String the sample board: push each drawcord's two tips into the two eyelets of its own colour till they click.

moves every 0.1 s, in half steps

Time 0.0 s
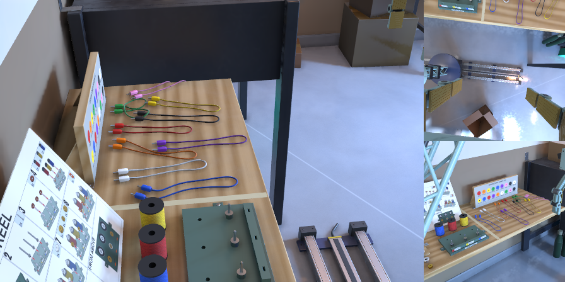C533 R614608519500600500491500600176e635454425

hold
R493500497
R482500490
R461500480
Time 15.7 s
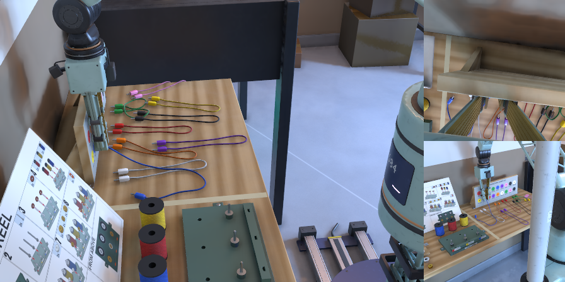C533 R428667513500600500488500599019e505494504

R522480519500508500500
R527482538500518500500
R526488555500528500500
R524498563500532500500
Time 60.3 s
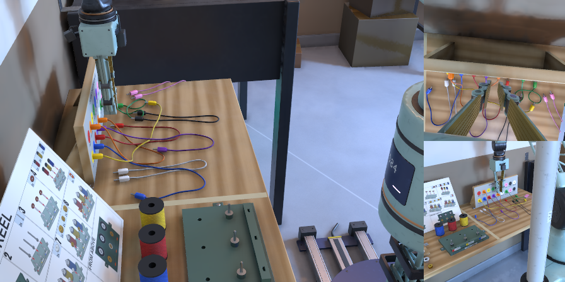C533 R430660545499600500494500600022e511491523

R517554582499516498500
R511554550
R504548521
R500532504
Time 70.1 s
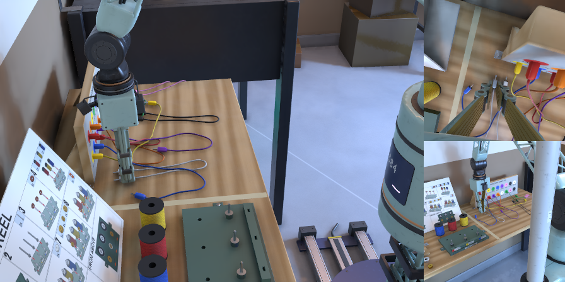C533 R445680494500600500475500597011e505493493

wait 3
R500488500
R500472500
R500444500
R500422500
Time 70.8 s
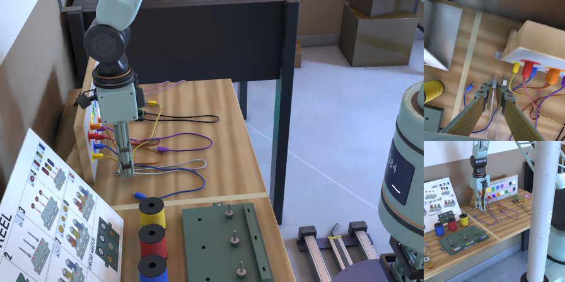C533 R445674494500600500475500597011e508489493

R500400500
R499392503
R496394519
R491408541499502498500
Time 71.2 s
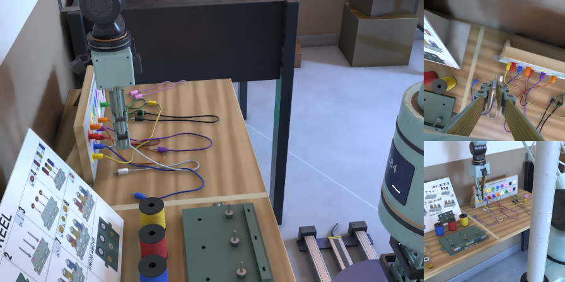C533 R445653496499600501475499597011e520476493

R483450573498504497500
R477488598501506497500
R473514613501508497500
R474518614502508499500
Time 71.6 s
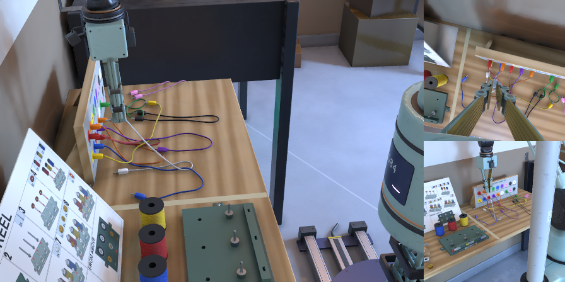C533 R441647514501600499479501598011e520476504

R474518614502506503500
R475520613504506502500
R477518612504506502500
R475518609504508502500
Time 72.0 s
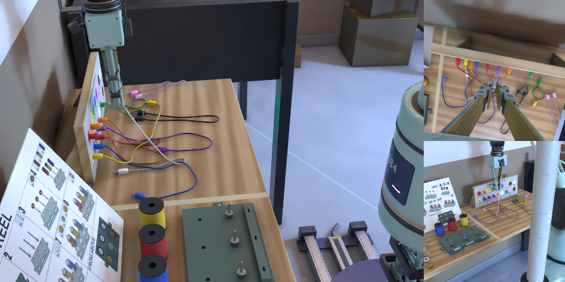C533 R436650537501600499484501599011e517483518

R477522601504506502500
R481524586504506502500
R485536562504504502500
R487548539
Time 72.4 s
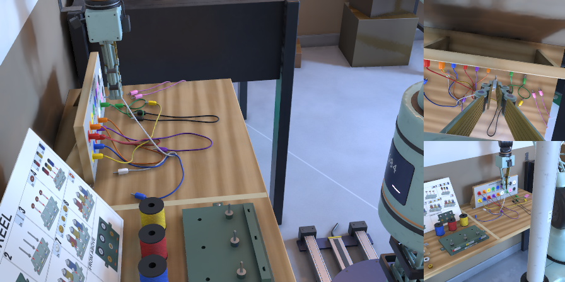C533 R432654554501600499488501599011e513490529

R490558518
R492558505
R490546499
R486532497
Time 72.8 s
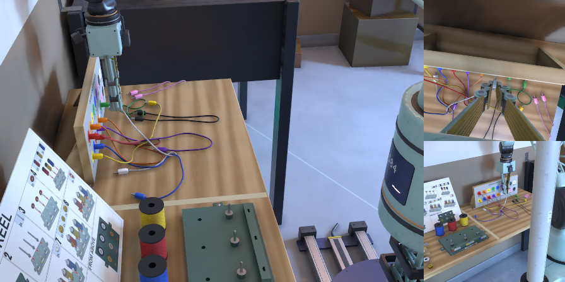C533 R430665557501600500488500599011e508498531

R483514496
R481504496
R480500499
R483502499
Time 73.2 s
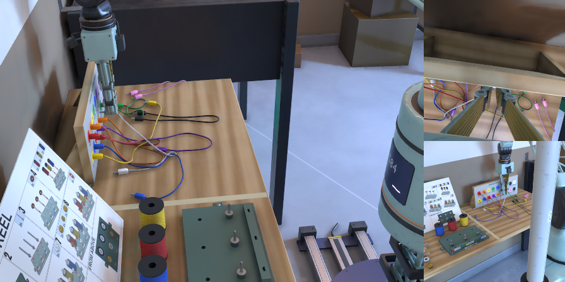C533 R426668556500600500488500599011e506501531

R490502499
hold
hold
hold
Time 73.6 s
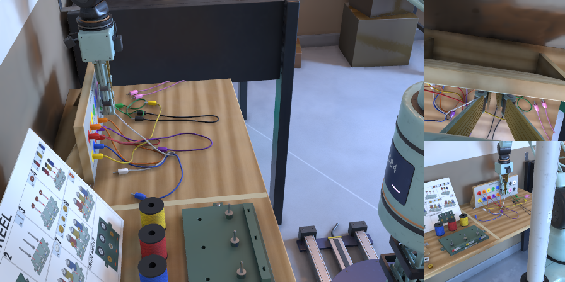C533 R424668556500600500488500599011e505501531

hold
hold
hold
R493500500
R487500499
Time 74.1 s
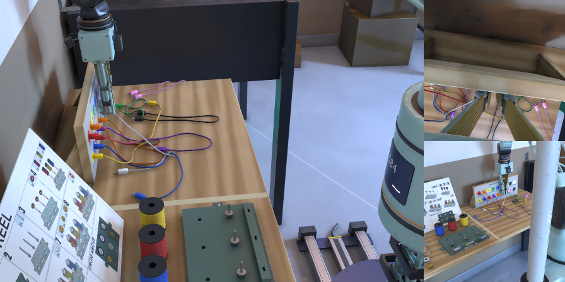C533 R424668556500600500488500599011e505502531

R483500499
R482500497
R483502499
hold
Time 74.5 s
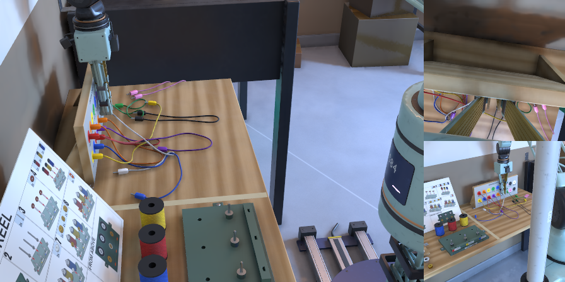C533 R422668556501600500488500599011e504503530

hold
hold
R496500500
R497500499499500503510
R498500501499500503508
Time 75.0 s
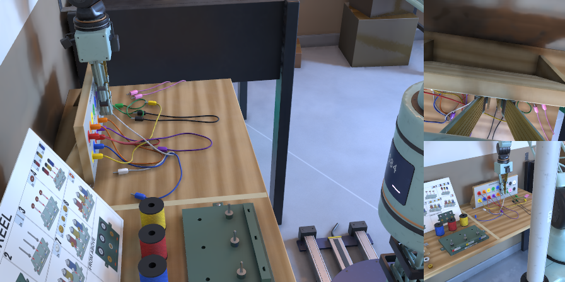C533 R422668556500600500488500599012e505503530

hold
hold
R502498499
R507492500
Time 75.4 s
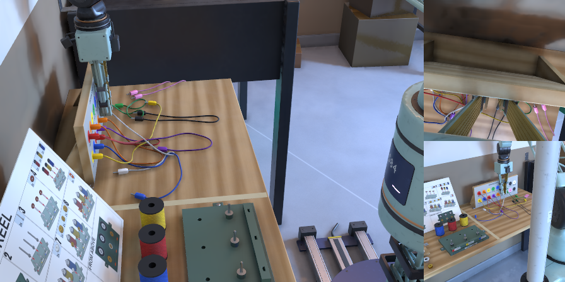C533 R422668556500600500488500599019e505502531

R512484504500500500503
R515470524
R515460542
R513452565499498498500
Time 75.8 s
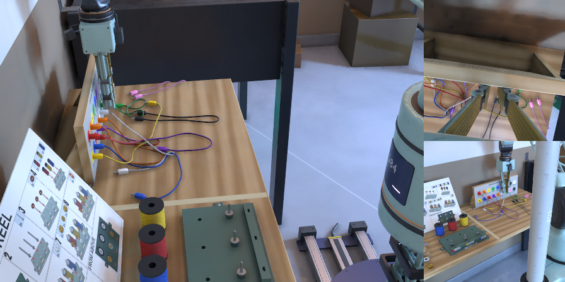C533 R425662561499600500488500599022e508498533

R509452580
R506456591501498497500
R506464591502498499500
R503500579
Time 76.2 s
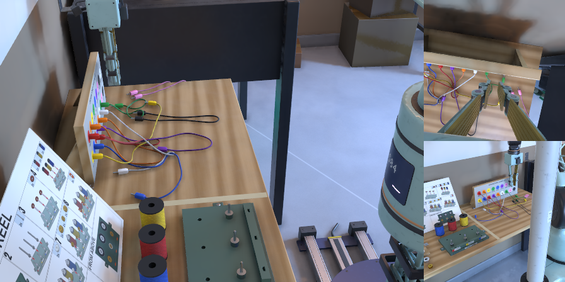C533 R427653578500600500486500599022e513496542

R504544562500498500500
R502576532
R501578513
R500562500
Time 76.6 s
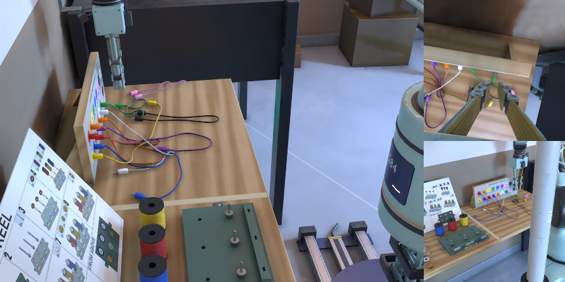C533 R427664587500600499485501599022e510505549

R499546498
R500524500
R502512499
hold
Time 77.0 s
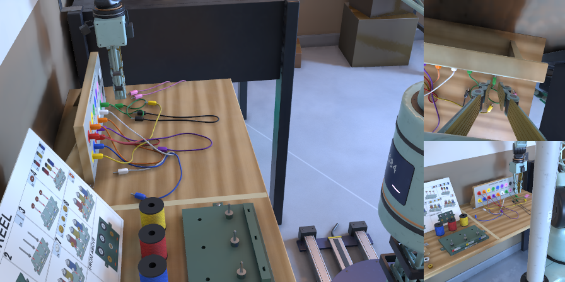C533 R427671587500600500485500599022e508509550

hold
hold
hold
R497514499
R497526499
